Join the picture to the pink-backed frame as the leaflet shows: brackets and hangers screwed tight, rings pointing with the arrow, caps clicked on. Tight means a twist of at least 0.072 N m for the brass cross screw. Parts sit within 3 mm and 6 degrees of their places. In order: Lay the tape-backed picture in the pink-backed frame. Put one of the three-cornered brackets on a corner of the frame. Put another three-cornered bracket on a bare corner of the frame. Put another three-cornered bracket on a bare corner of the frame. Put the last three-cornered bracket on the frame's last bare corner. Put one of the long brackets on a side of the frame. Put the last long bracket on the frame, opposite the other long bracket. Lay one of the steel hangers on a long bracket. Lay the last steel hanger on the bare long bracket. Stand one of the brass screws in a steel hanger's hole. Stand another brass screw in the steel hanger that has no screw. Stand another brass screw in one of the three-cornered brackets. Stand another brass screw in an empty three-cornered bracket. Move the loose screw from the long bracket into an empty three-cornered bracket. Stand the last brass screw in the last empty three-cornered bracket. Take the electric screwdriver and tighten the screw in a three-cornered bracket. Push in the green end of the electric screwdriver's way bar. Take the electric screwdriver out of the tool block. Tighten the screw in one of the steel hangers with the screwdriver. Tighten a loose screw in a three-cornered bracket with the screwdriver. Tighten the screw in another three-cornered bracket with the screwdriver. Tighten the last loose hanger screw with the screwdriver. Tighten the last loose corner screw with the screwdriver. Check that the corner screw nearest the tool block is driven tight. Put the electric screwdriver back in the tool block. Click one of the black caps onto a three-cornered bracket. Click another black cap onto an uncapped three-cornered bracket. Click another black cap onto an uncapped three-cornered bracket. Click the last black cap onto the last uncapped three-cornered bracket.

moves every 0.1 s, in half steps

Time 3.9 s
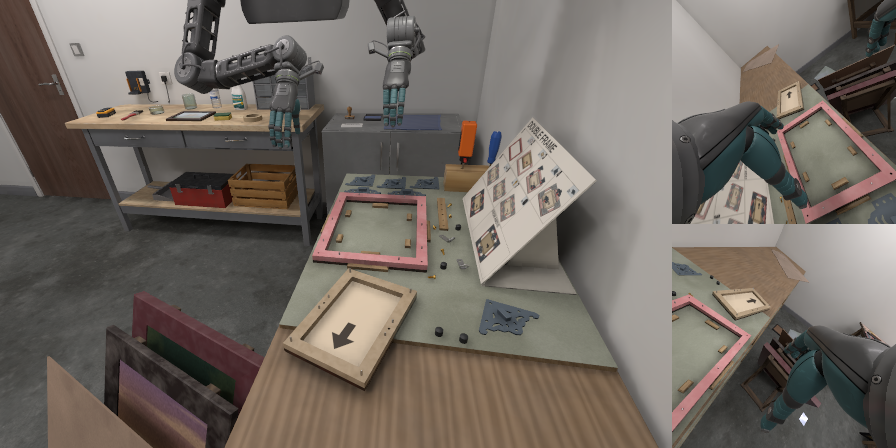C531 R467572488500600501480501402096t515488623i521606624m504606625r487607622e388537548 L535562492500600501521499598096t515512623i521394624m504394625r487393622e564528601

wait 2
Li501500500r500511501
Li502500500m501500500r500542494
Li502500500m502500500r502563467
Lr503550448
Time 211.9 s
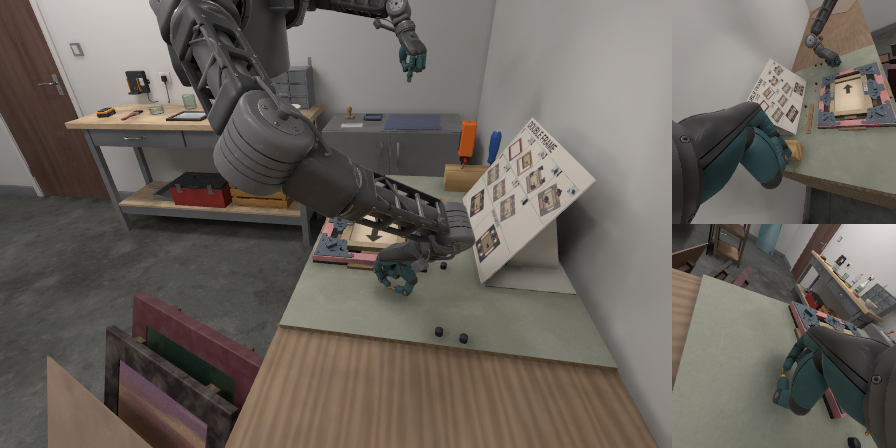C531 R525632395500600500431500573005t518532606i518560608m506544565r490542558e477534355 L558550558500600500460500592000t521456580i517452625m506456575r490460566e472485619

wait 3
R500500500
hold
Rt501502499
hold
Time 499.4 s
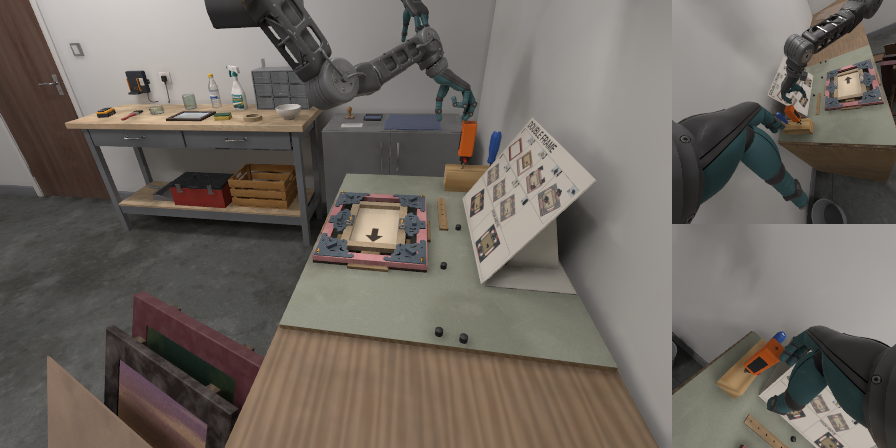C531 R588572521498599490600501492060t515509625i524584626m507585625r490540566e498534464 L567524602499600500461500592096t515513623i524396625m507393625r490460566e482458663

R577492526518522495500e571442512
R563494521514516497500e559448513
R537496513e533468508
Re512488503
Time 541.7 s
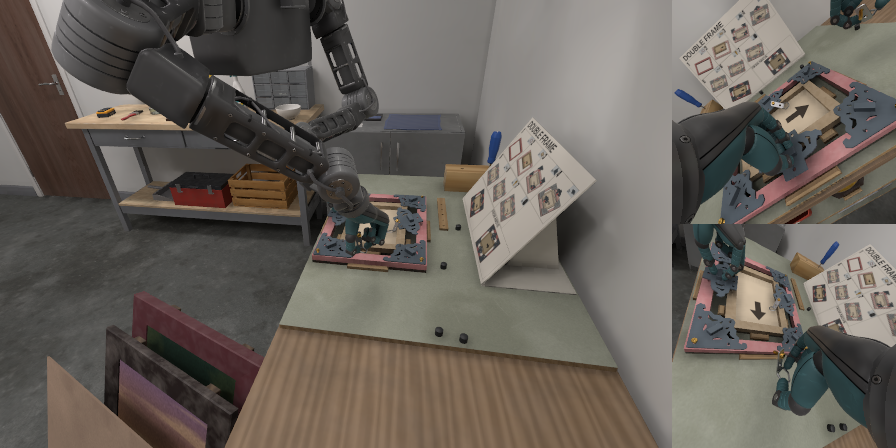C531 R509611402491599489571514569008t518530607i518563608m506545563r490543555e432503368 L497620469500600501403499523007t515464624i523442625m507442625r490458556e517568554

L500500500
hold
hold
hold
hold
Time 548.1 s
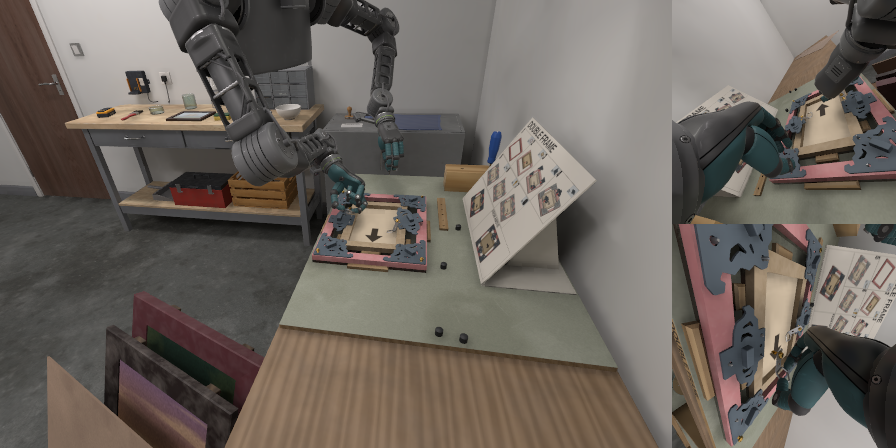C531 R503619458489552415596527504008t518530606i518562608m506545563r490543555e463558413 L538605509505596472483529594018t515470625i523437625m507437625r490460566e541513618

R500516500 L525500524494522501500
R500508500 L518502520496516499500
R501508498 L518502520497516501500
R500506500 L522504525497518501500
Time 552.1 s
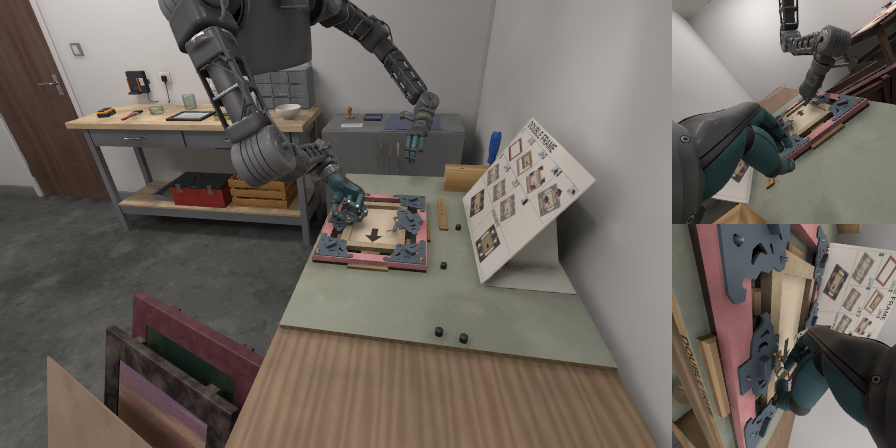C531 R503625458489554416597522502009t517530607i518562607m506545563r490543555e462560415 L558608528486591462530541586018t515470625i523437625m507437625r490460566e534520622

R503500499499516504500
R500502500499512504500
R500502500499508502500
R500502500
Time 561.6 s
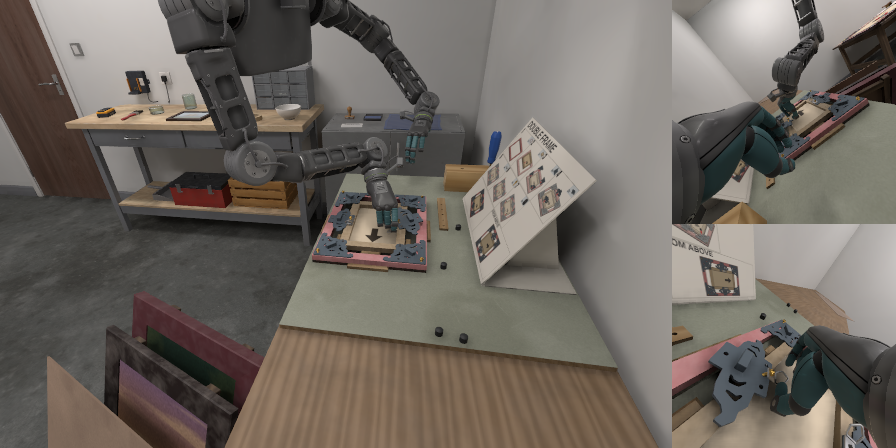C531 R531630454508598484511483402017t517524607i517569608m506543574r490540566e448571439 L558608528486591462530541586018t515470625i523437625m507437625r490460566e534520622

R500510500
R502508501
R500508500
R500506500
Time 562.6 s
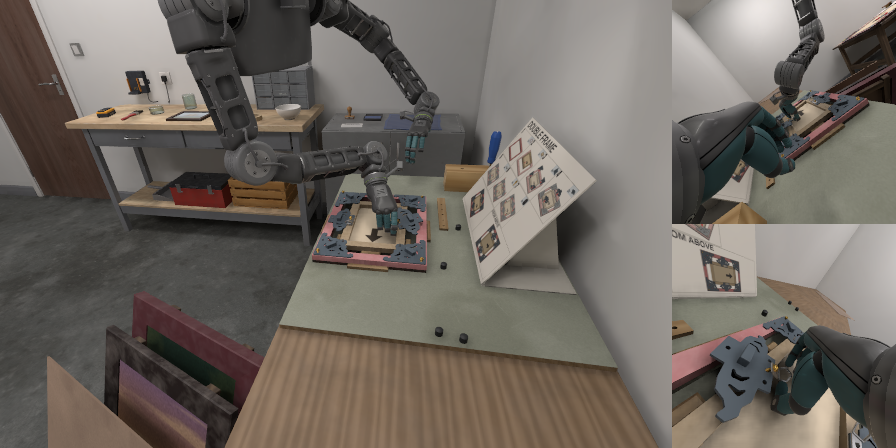C531 R531633454508598484511483402013t517527607i517567608m506543574r490540566e448571440 L558608528486591462530541586018t515470625i523437625m507437625r490460566e534520622

Ri501495500
Ri501495500
Rt501501500i501495500
Rt500498499i500499499
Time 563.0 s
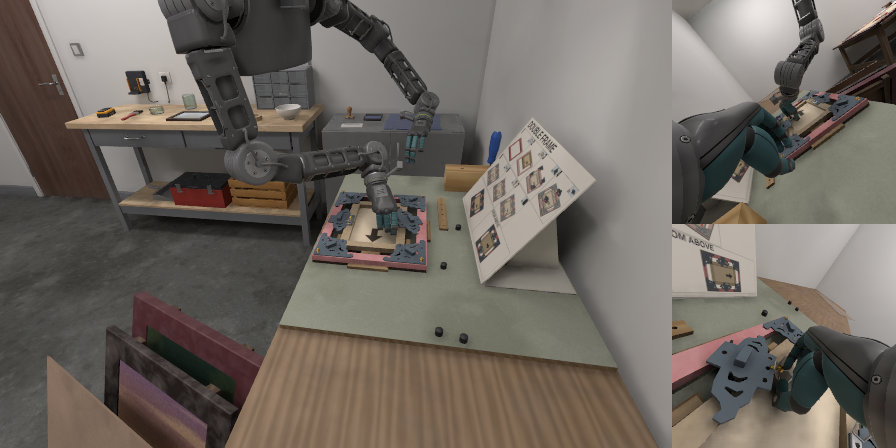C531 R531633454508598484511483402008t517529607i518562608m506543574r490540566e448571440 L558608528486591462530541586018t515470625i523437625m507437625r490460566e534520622

Rt500502498i500497498m500500498r500501498
Rt500504498i500496498m500500497r500500497
Ri501495499m500500497r500500497
Rm500500497r500500497
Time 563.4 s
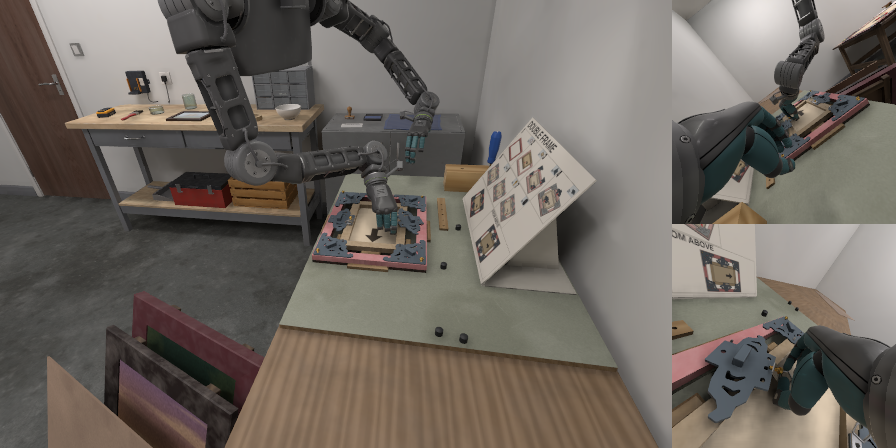C531 R531633454508598484511483402004t517532605i519559607m506543571r490540563e448571440 L558608528486591462530541586018t515470625i523437625m507437625r490460566e534520622

Rt500502500m500500497r500500497
Rt500502500i500497499m500500497r500500497
Rt500502500m500500497r500501497
Rt500502500i500496499
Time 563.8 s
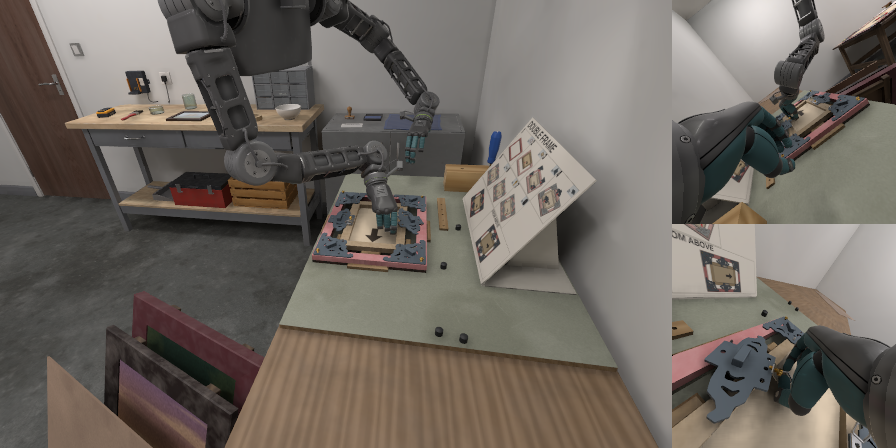C531 R531633454509598484511483402001t517535604i518558607m506543567r490541559e448571440 L558608528486591462530541586018t515470625i523437625m507437625r490460566e534520622

Rm500501498r500501499
Rt501502501i501496499
hold
hold
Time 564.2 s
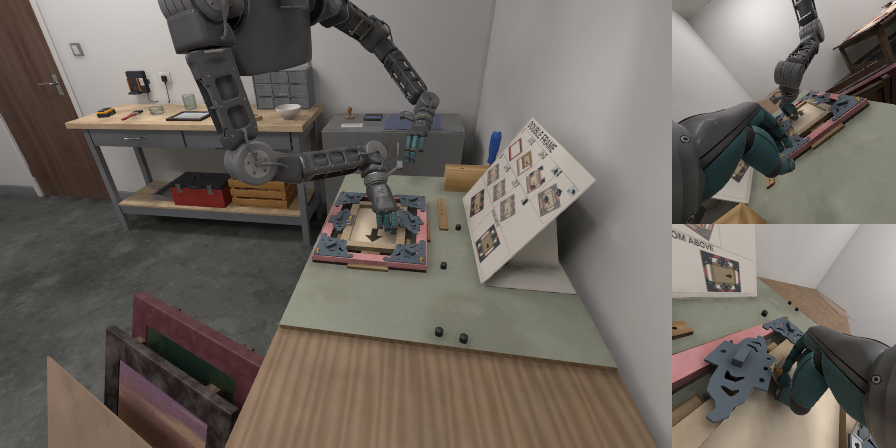C531 R531633454509598484511483402000t518536604i519557608m506544566r490542558e448571440 L558608528486591462530541586018t515470625i523437625m507437625r490460566e534520622

Rt500502501i500495498
hold
hold
Ri501496498m500500501
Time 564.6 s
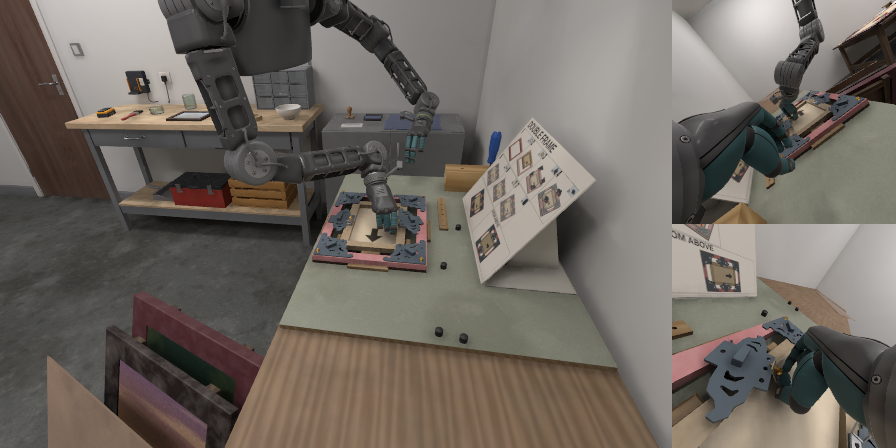C531 R531633454509598484511483402000t518538605i519554607m506544565r490542558e448571440 L558608528486591462530541586018t515470625i523437625m507437625r490460566e534520622

Rt500497501i500500498m500499503r500499503
Rt500495501i499507501m500500505r500499506
Rt500494501i499509501
Rt500495502i499506501m500500502r500500505
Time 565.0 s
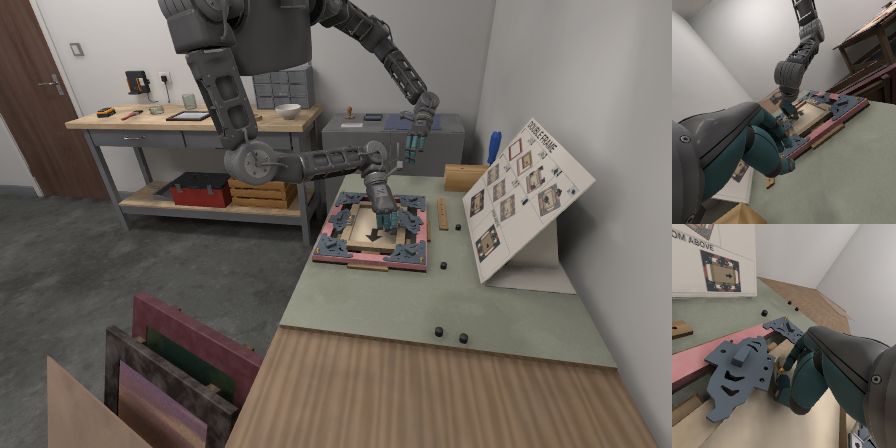C531 R531633454508598484511483402003t518534605i518561608m506544570r490540564e448571440 L558608528486591462530541586018t515470625i523437625m507437625r490460566e534520622

Rt500496502m500500502
Rt500496502m500500502
Rm500500502
Rm500500502
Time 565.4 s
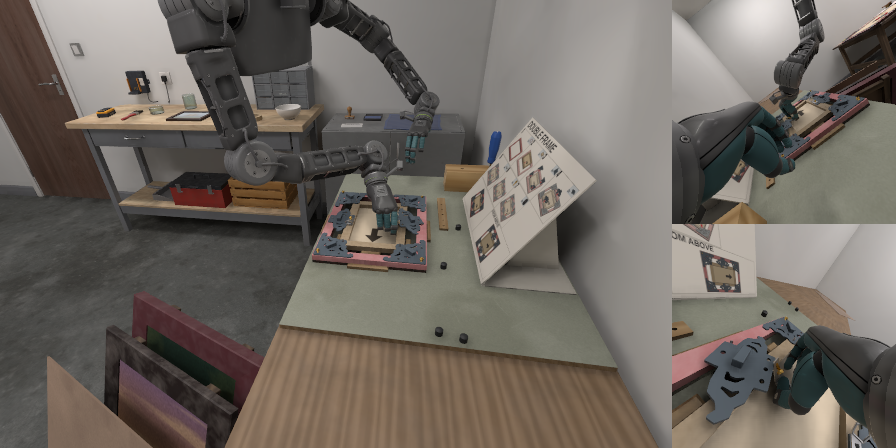C531 R531632454509598484510483402006t517532606i518562608m506544573r490541566e448571440 L558608528486591462530541586018t515470625i523437625m507437625r490460566e534520622

Rt500497502m500500502
hold
R499498502
R499494502t500497502
R500490500
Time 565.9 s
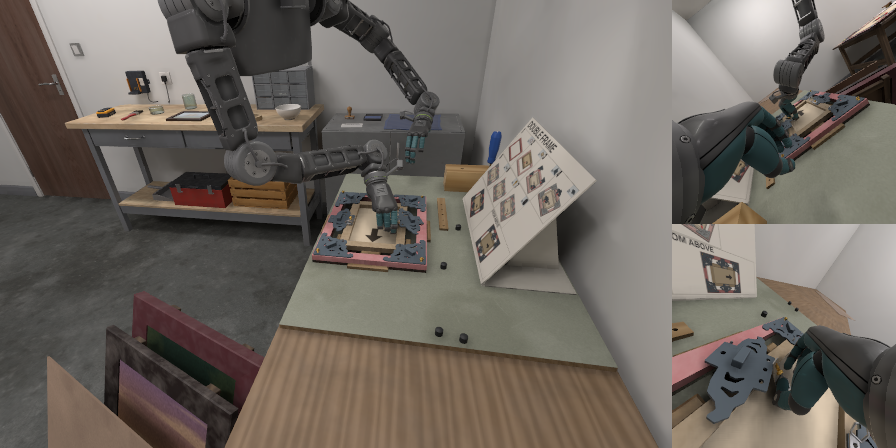C531 R531632454508598484511484402008t517530607i518562608m506544574r490541566e448571440 L558608528486591462530541586018t515470625i523437625m507437625r490460566e534520622

R501484498t500501500
R500478500t500502499e504498491
R502478501
R500480500
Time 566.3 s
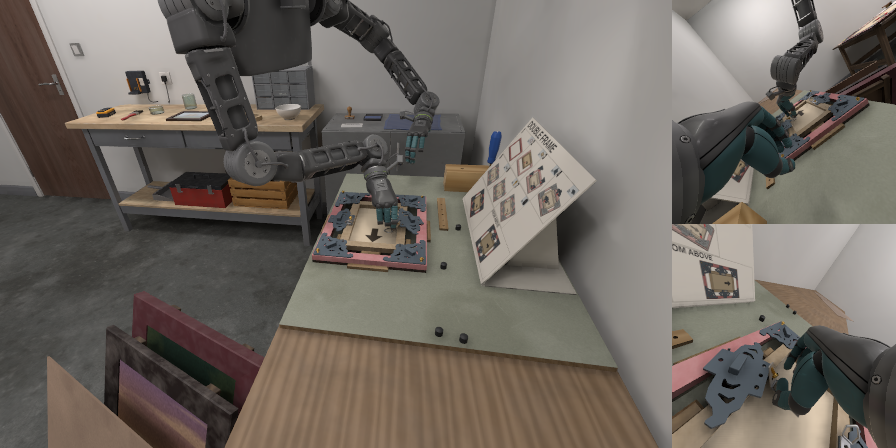C531 R531628454509598484510483402007t517531607i518562608m506544574r490541566e448571438 L558608528486591462530541586018t515470625i523437625m507437625r490460566e534520622

R500486500
hold
R500498500
hold
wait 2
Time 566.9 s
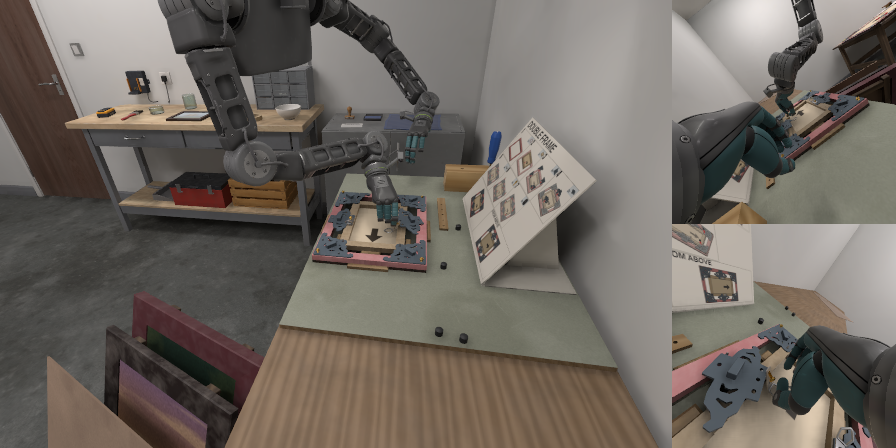C531 R531626454508598484511483402007t517531607i518562608m506544574r490541566e448571438 L558608528486591462530541586018t515470625i523437625m507437625r490460566e534520622

R499502504505500503500t499493501i499507500
R498504506511500505500
R497506508514498507500t500495500
R496506507518498510500t500499499
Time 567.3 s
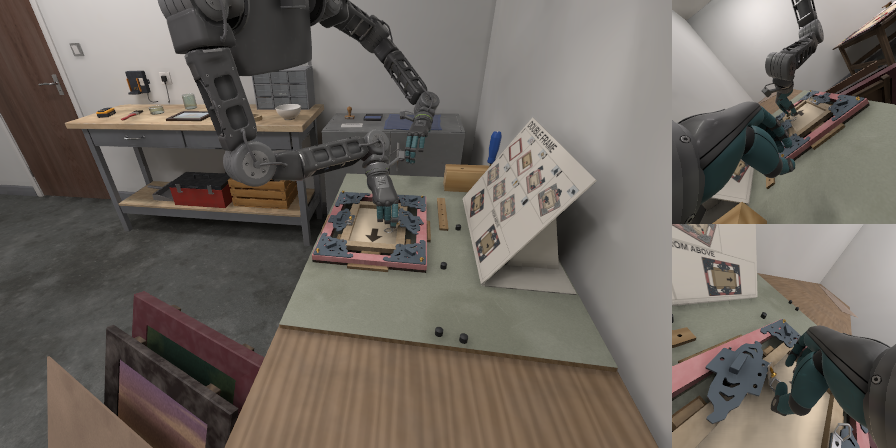C531 R531627455504600492512491401016t517525607i517569608m506544574r490541566e448571438 L558608528486591462530541586018t515470625i523437625m507437625r490460566e534520622

R497506508518500510500
R498504506514500507500
R499502504
hold
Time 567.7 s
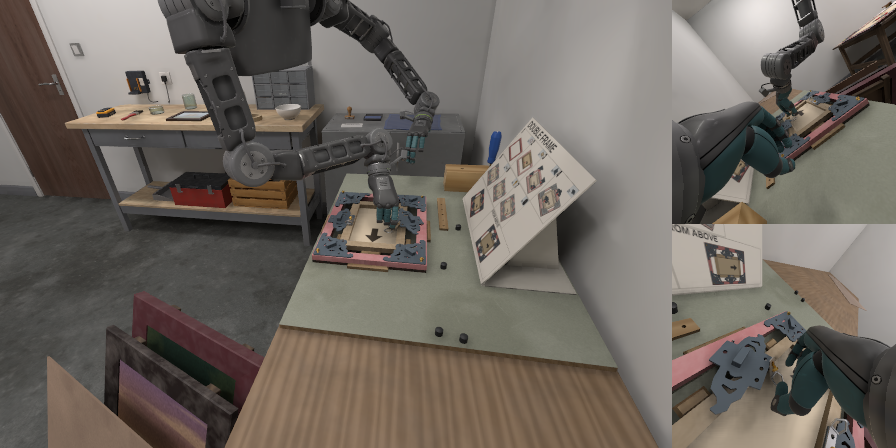C531 R530628457500600500512500401016t517525607i517569608m506544574r490541566e447571438 L558608528486591462530541586018t515470625i523437625m507437625r490460566e534520622

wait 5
R500502500
R500504500
R500508500
R500510500
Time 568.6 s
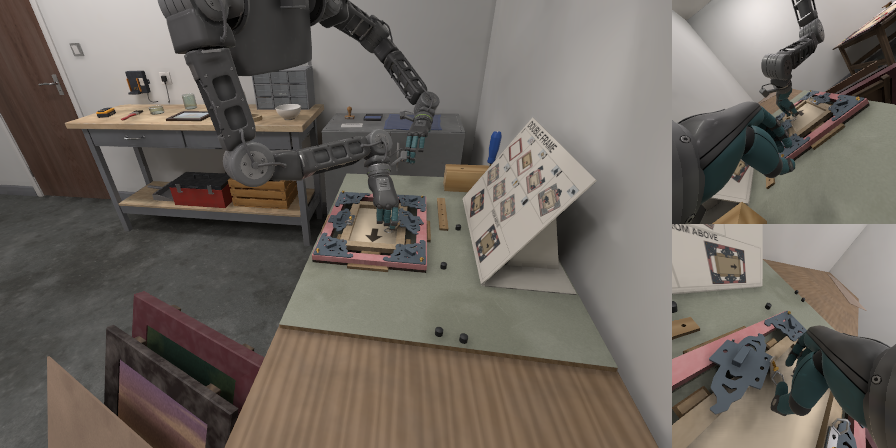C531 R530628457500600500512500401016t517525607i517569608m506544574r490541566e447571438 L558608528486591462530541586018t515470625i523437625m507437625r490460566e534520622

R500510500
R500510500
R500510500
R499510502502500501500
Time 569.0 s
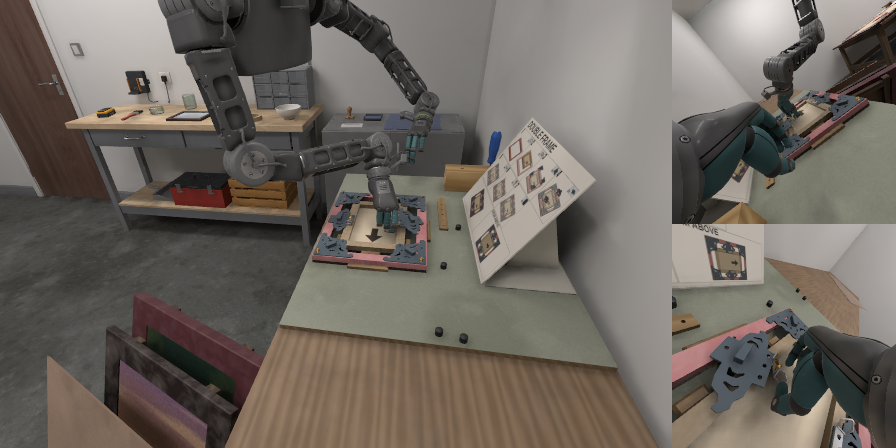C531 R530631457500600500512500401016t517525607i517569608m506544574r490541566e447571439 L558608528486591462530541586018t515470625i523437625m507437625r490460566e534520622

R499510502
R500510500
R501508498
R500508500
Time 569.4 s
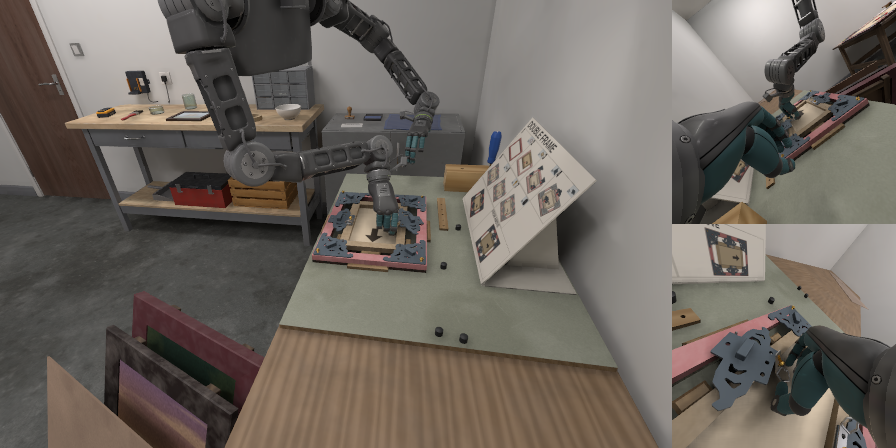C531 R530633457499600501512501401016t517525607i517569608m506544574r490541566e447572439 L558608528486591462530541586018t515470625i523437625m507437625r490460566e534520622

R500508500
R500508500
R500508500
R500500500
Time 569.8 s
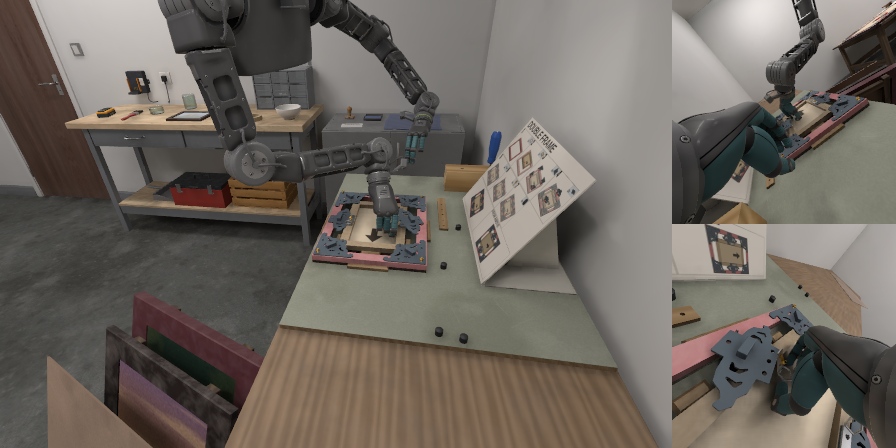C531 R530634457500600500512501401016t517525607i517569607m506544574r490541566e447572440 L558608528486591462530541586018t515470625i523437625m507437625r490460566e534520622

hold
hold
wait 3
Rt500503500i500498500
Rt501505500i501495500
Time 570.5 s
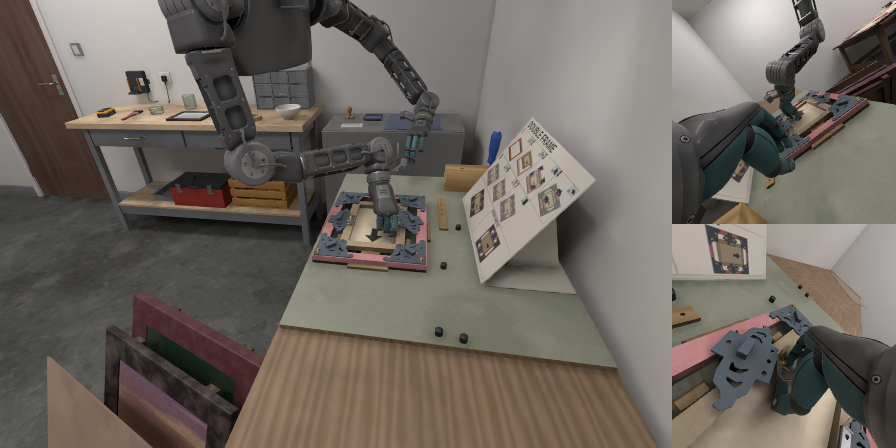C531 R530634457500600501512501401014t517526607i517568608m506544574r490541566e447572440 L558608528486591462530541586018t515470625i523437625m507437625r490460566e534520622

hold
Ri501495500
Ri500495500
Rt500501500i500495500
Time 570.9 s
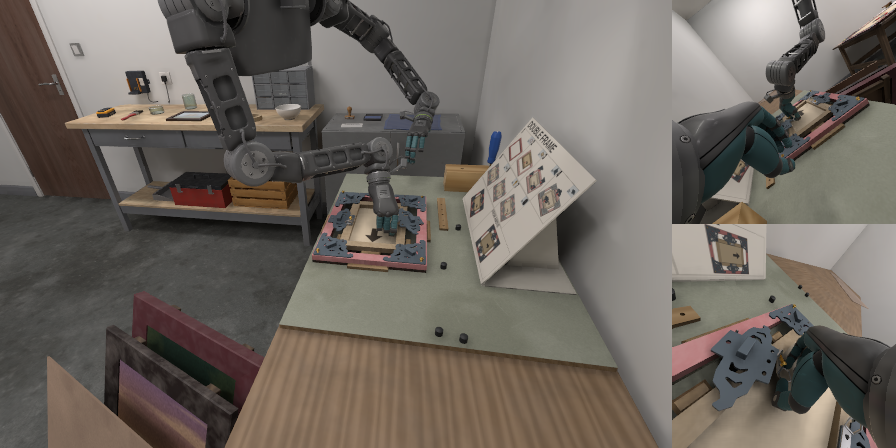C531 R530634457500600501512501401008t518530607i518563608m506544574r490541566e447572440 L558608528486591462530541586018t515470625i523437625m507437625r490460566e534520622

Rt500499499i500499499r500500499
R499502502t500502498i501498498m500500498r500500497
Rm500500497
R500502500t500505499i500496499m500500497r500500497
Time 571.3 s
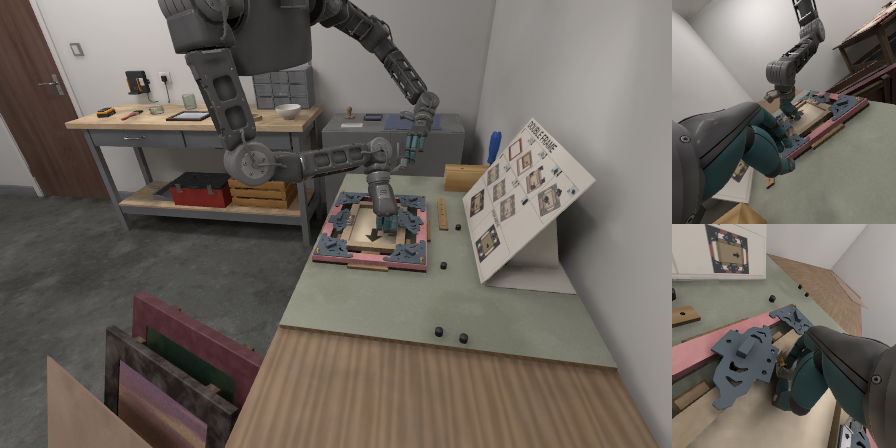C531 R530634457500600501512501401008t518530606i518563607m507544572r490541564e447572440 L558608528486591462530541586018t515470625i523437625m507437625r490460566e534520622

R500504500i500495499m500500497r500500497
Rm500500497r500500497
Rm500500497r500500497
hold
Rm500500497r500501497
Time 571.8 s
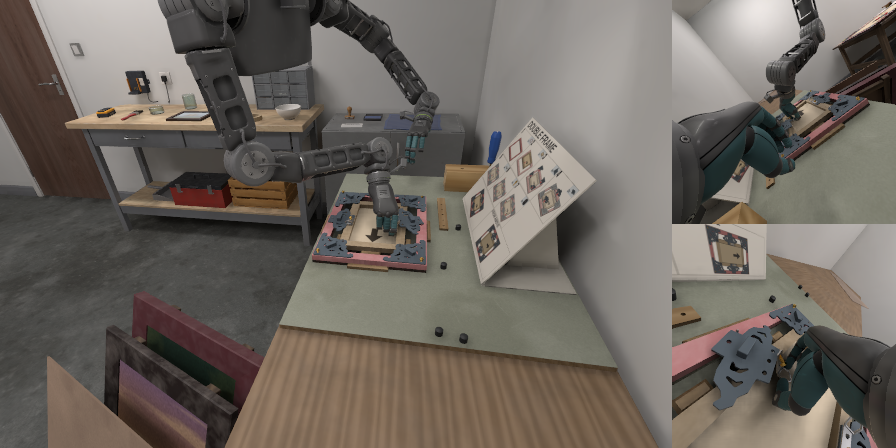C531 R530634457500600501512501401008t517530606i518562608m507544568r490541560e447572440 L558608528486591462530541586018t515470625i523437625m507437625r490460566e534520622

R500502500
hold
Rm500500497r500501498
hold
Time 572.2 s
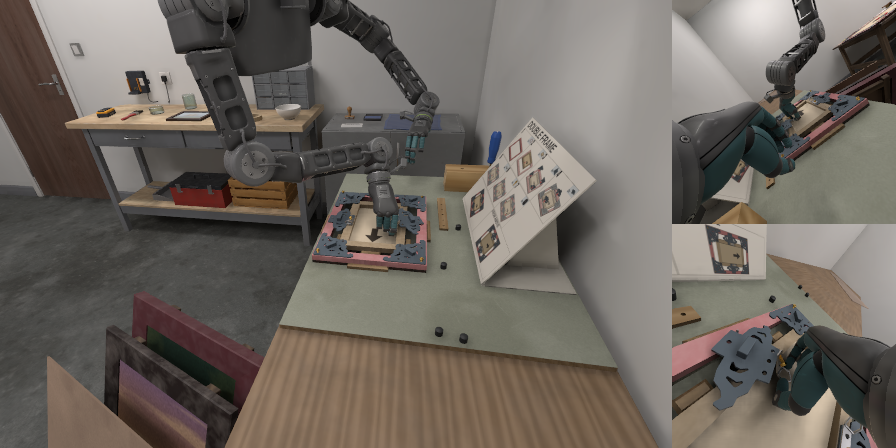C531 R530634457500600501512501401008t517530607i518562608m507544565r490542557e447572440 L558608528486591462530541586018t515470625i523437625m507437625r490460566e534520622

hold
Rm500501499r500501500
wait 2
R498500499
R496498499
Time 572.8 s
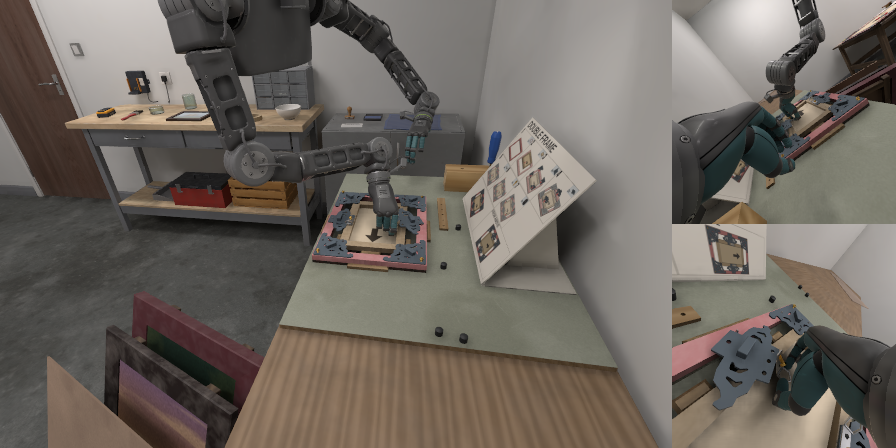C531 R530634457500600501512501401008t517530607i518562608m507545563r490543556e447572440 L558608528486591462530541586018t515470625i523437625m507437625r490460566e534520622

R494496501
R493492503
R492486502
R490480500
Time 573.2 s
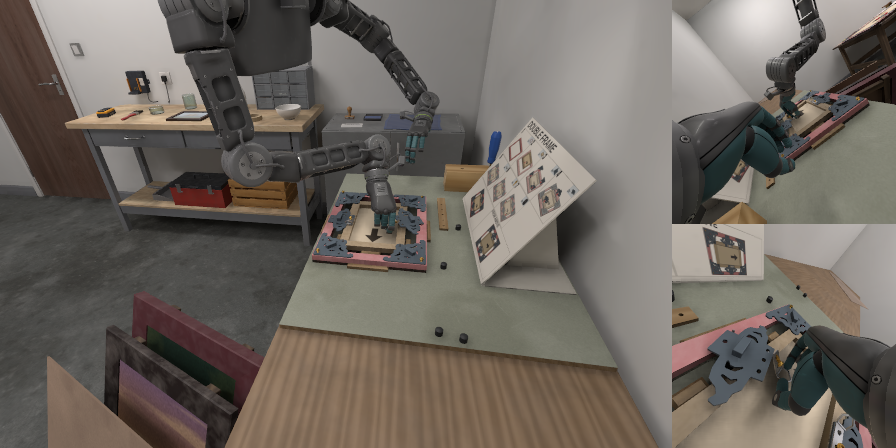C531 R528631457500600501512501401008t517530607i518562608m507545563r490543556e446572439 L558608528486591462530541586018t515470625i523437625m507437625r490460566e534520622

R490478500
R491476503
R491474503499500502500
R488476499498498503500
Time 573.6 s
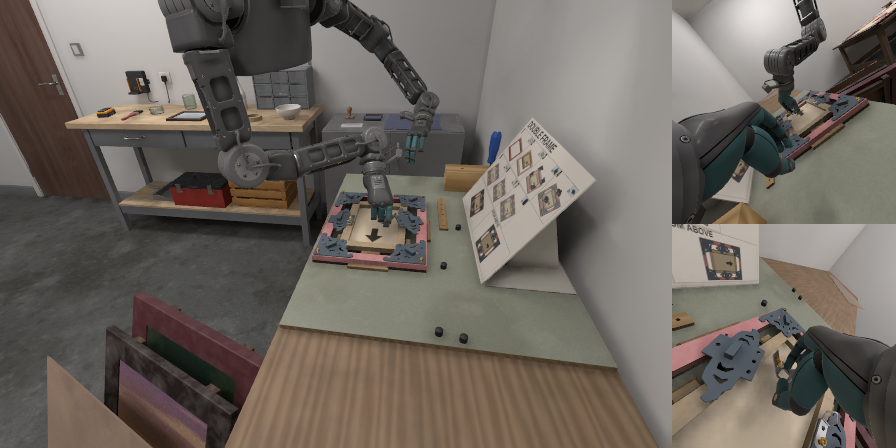C531 R526626458499600500512500401008t517530607i518562608m507545563r490543556e444572438 L558608528486591462530541586018t515470625i523437625m507437625r490460566e534520622

R491480489496494507500
R493484478493490510500
R495488468488484514500
R495490461487480515500
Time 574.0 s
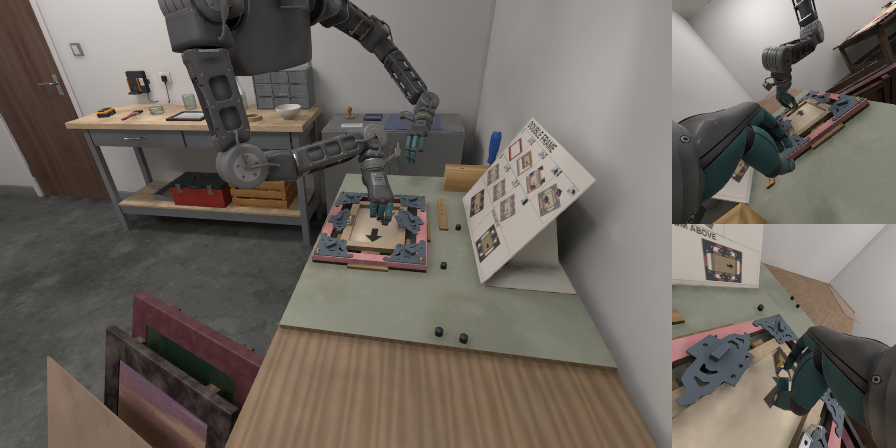C531 R525623452492599494521495402008t517530607i518562608m507545563r490543556e444571435 L558608528486591462530541586018t515470625i523437625m507437625r490460566e534520622

R496492456488478518500
R496494456487478520500e513488460
R495494458487478520500
R495494458487480520500
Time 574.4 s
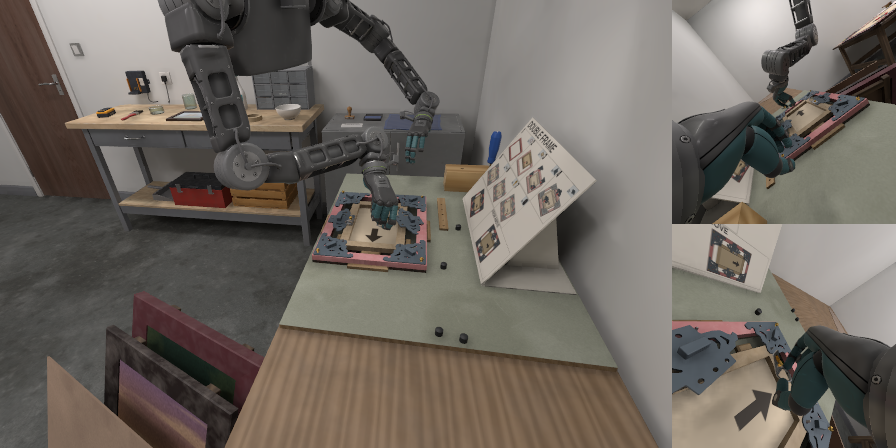C531 R523622443480596482537491408008t517530607i518562608m507545563r490543556e446569427 L558608528486591462530541586018t515470625i523437625m507437625r490460566e534520622

R493494457487480520500
R496494456485478519500
R495494458485478519500
R495494458487478520500
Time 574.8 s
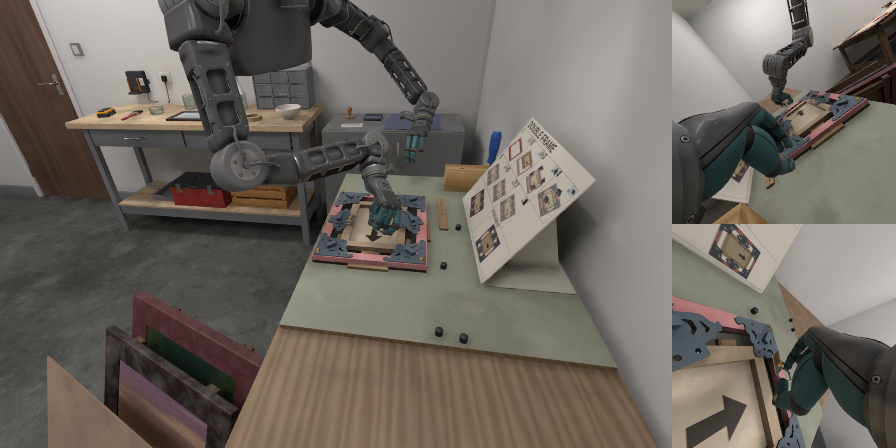C531 R521620433471590468552487416008t517530607i518562608m507545563r490543556e447567420 L558608528486591462530541586018t515470625i523437625m507437625r490460566e534520622

R495494458487478520500
R493494457488478518500
R493494457488478518500
R493494457487478520500
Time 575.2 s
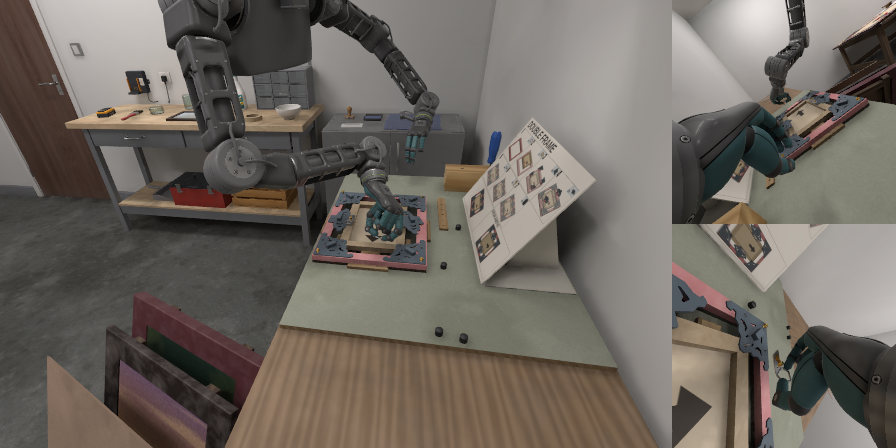C531 R520619424465582455567489427008t517530607i518562608m507545563r490543556e446564413 L558608528486591462530541586018t515470625i523437625m507437625r490460566e534520622

R495494458485480519500e503480463
R493494457485480519500
R493494457486478517500
R493496457488478518500
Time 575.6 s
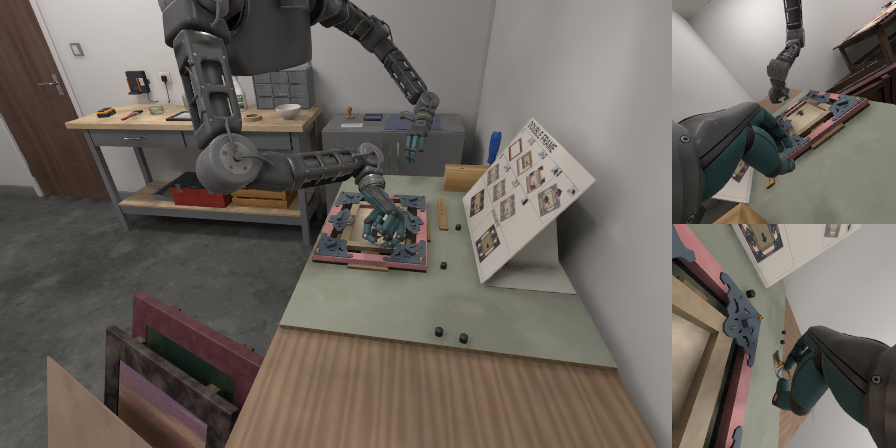C531 R518617414463572441579491439008t517530607i518562608m507545563r490543556e446560406 L558608528486591462530541586018t515470625i523437625m507437625r490460566e534520622

R492496458487478520500
R493494457487478520500
R493494457485478519500
R491496456485480519500
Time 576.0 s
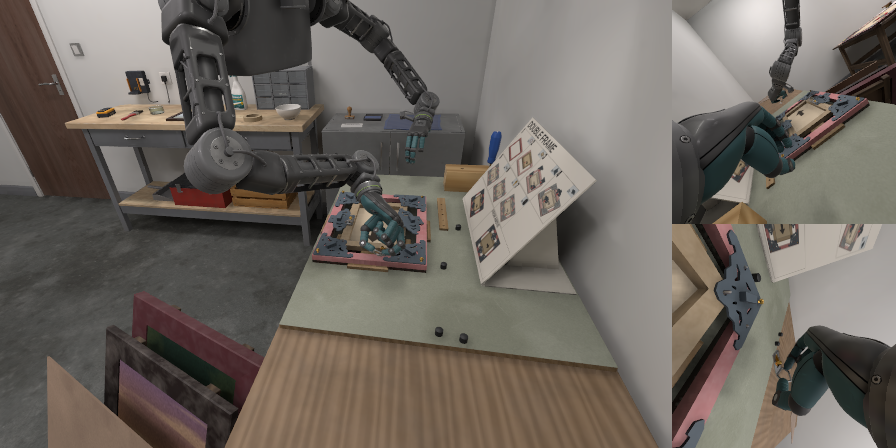C531 R517616405464560429588497453008t517530607i518562608m507545563r490543556e445556400 L558608528486591462530541586018t515470625i523437625m507437625r490460566e534520622

R490496457487478520500
R492494458488478518500
R491494456488478518500
R491496456487478520500e490472469
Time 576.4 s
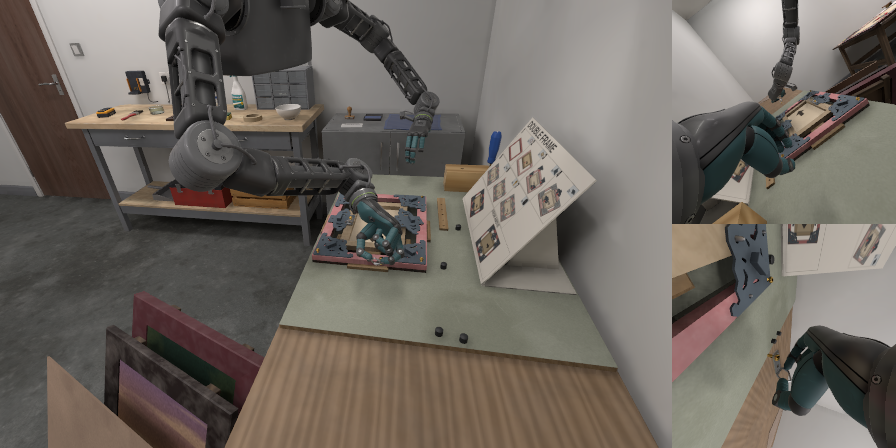C531 R515614395468548418594506467008t517530607i518562608m507545563r490543556e442551394 L558608528486591462530541586018t515470625i523437625m507437625r490460566e534520622

R491496456485478519500e490470469
R490494457486480517500
R490494457488480518500
R490496457488480518500
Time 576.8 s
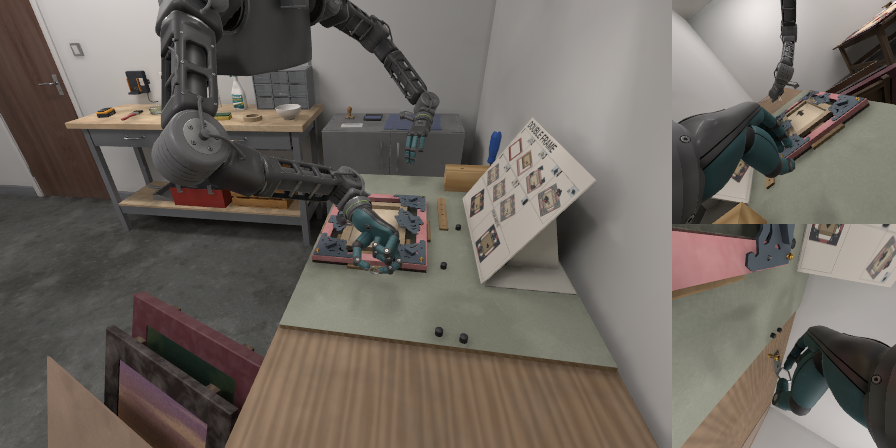C531 R514613386476536410597517481008t517530607i518562608m507545563r490543556e439545388 L558608528486591462530541586018t515470625i523437625m507437625r490460566e534520622

R493496461489482517500
R494496469491484513500
R497498483494490508500
hold
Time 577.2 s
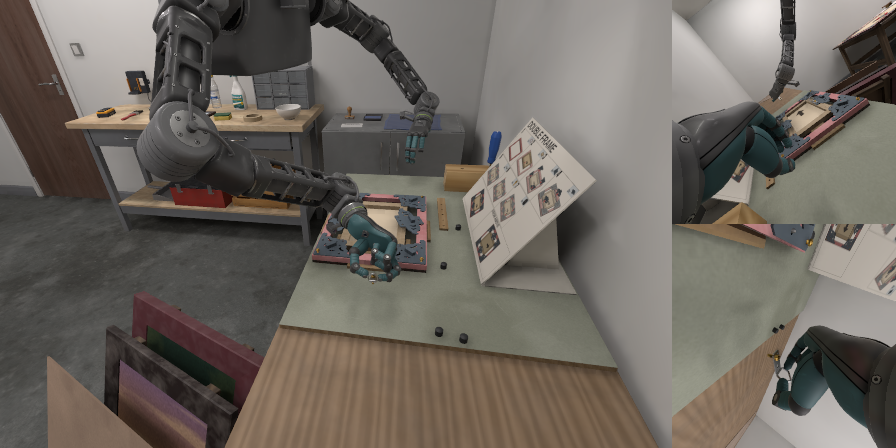C531 R513612380482529406596524489008t517530607i518562608m507545563r490543556e436541384 L558608528486591462530541586018t515470625i523437625m507437625r490460566e534520622

hold
R500500500
hold
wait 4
L497492479503506499500t500504500i500496500m500496500
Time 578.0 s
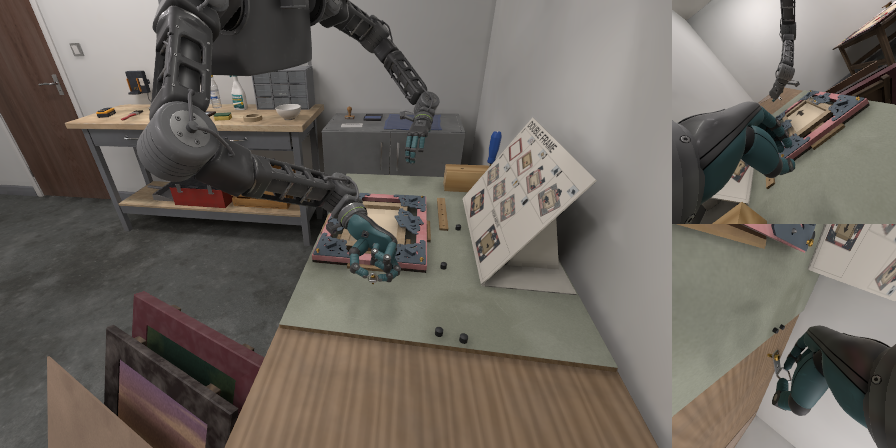C531 R513612380482529406596524489008t517530607i518562608m507545563r490543556e436541384 L558608528486592462531540586018t515470625i523437625m507437625r490460566e534520622

L494484455506514499500
L492480429506524499500
L490484418508532498500
L489490413511536498500
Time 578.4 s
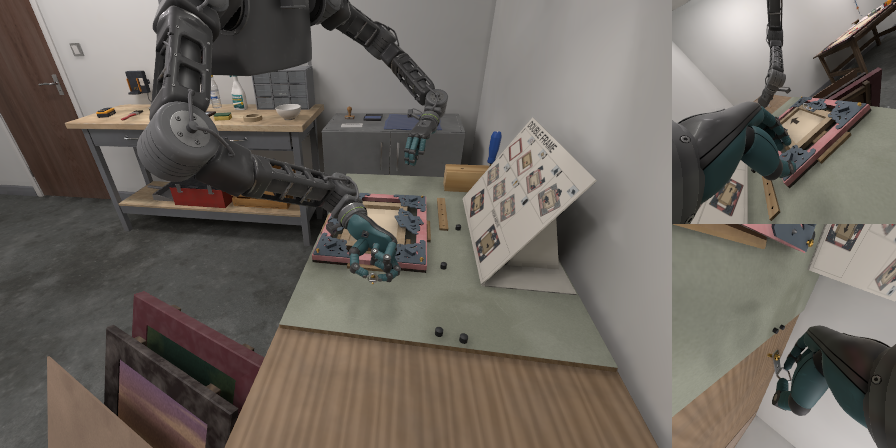C531 R513612380482529406596524489008t517530607i518562608m507545563r490543556e436541384 L556605514480593470547536581025t515473625i523433625m507433625r490460566e539525614

L489494413512538496500
L489496413511538495500
L489498413511538495500
L488502414509538494500
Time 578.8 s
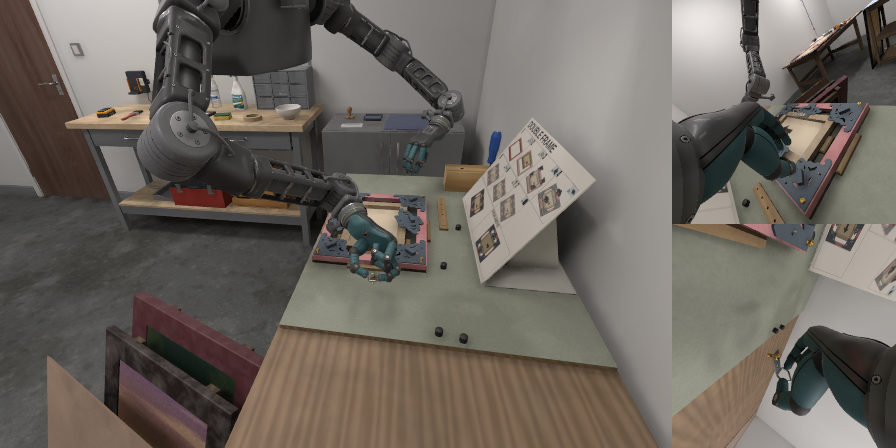C531 R513612380482529406596524489008t517530607i518562608m507545563r490543556e436541384 L553605496477596483568528567025t515473625i523433625m507433625r490460566e549533596

L488504414509536494500
L486506413510536492500
L486508413508538491500
L488512414507538490500
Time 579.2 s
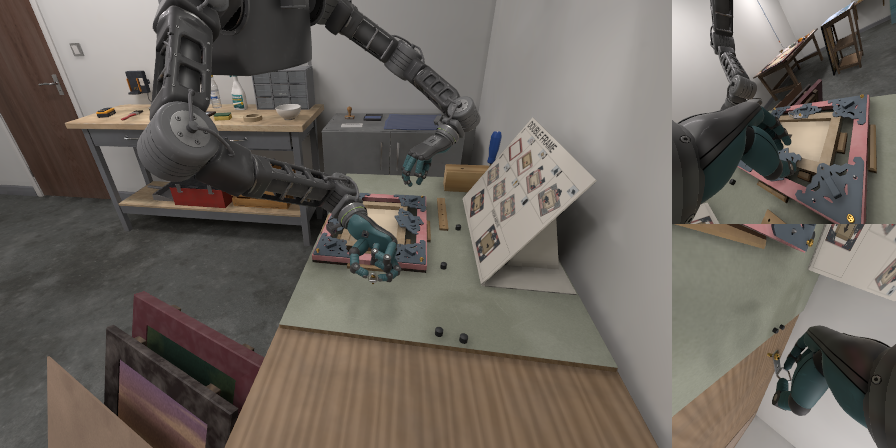C531 R513612380482529406596524489008t517530607i518562608m507545563r490543556e436541384 L551607479479598495585521548025t515474625i523433625m507433625r490460566e555538572

L487516416507538490500
L486524421507536490500
L486532425506534492500
L490538440506528492500
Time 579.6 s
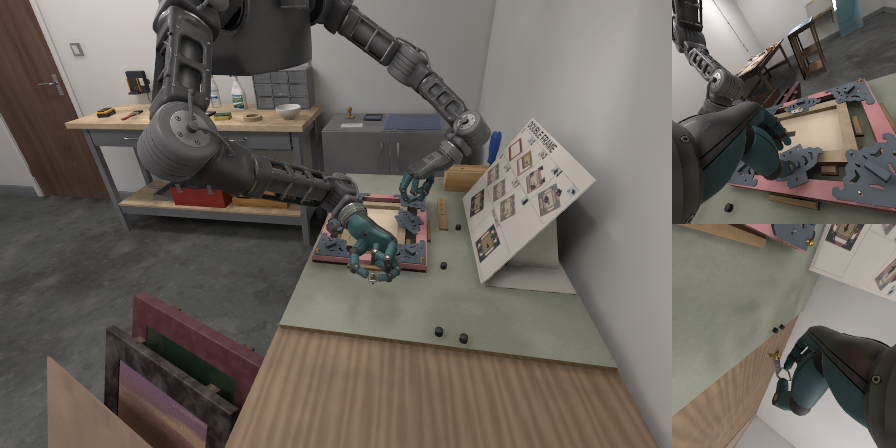C531 R513612380482529406596524489008t517530607i518562608m507545563r490543556e436541384 L548612463484599504596514525025t515474625i523433625m507433625r490460566e554538545

L491536456503522492500
L496522478501512496500
hold
L502502501
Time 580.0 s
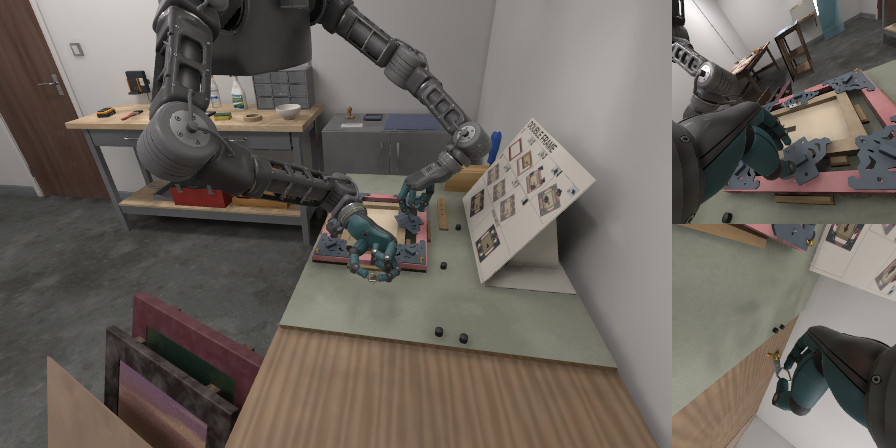C531 R513612380482529406596524489008t517530607i518562608m507545563r490543556e436541384 L547616459487599505598512518025t515474625i523433625m507433625r490460566e550538533

hold
hold
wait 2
L499510504
L497520508
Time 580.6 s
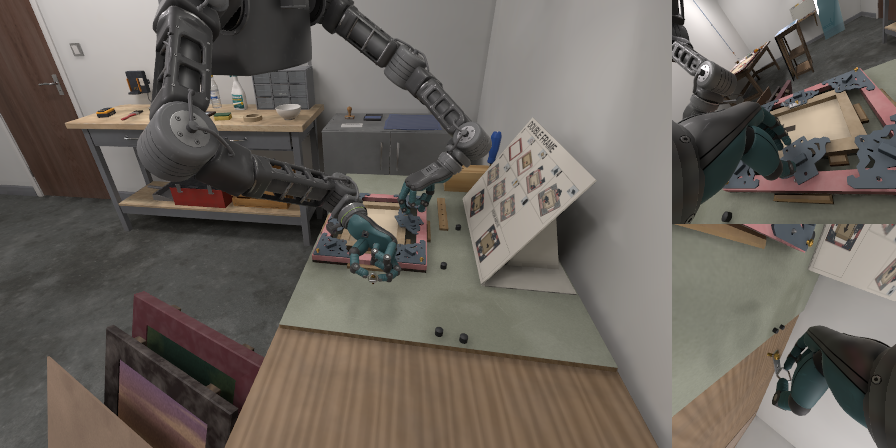C531 R513612380482529406597524489008t517530607i518562608m507545563r490543556e436541384 L547617459487599505598512518025t515474625i523433625m507433625r490460566e550538533

L496528509
L497528508
L499524504
Ri501494497 L502518501
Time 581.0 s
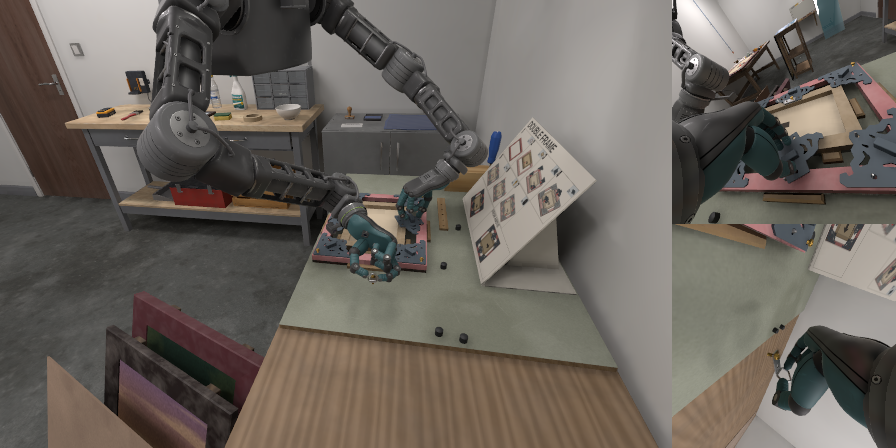C531 R513612380482529406596524489008t517530607i518562608m507545563r490543556e436541384 L547622461487599505598512518025t515474625i523433625m507433625r490460566e549540533

L500510500
hold
L500502500
hold
